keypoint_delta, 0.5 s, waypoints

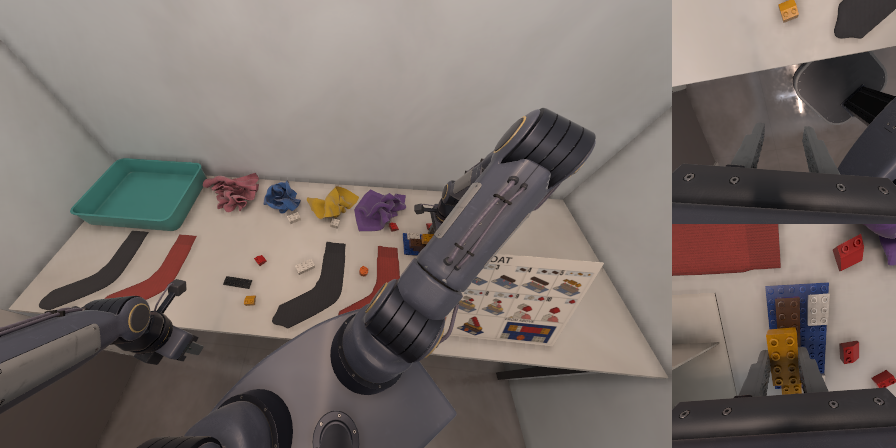R 338 715 446, 0 100 0, 6 0 100, 31. L -341 609 91, 0 100 0, 94 0 -35, 44. Base. Head -33 55. Camera 811, 0 82 58, 100 0 0

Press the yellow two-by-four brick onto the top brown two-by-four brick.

R520519506503500530501500470 L500500500 B500500500 E500500
